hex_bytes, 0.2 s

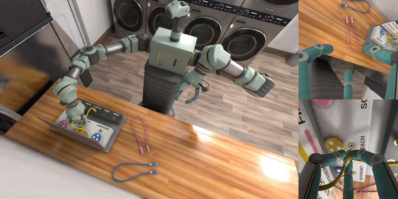R -336 759 301, 4 97 -24, 82 11 57, 9, tips 0 -13 145, 10 6 145, -11 7 145. L 200 553 364, -41 82 -40, -64 -57 -52, 66, tips 0 41 143, 35 -20 143, -35 -20 143. Base. Camera 866, 7 85 53, 100 -8 0

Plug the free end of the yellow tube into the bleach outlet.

81E7F07F8800800800F3980080080080080080080080080080080080080080080089C800800800800800800800800800800800800
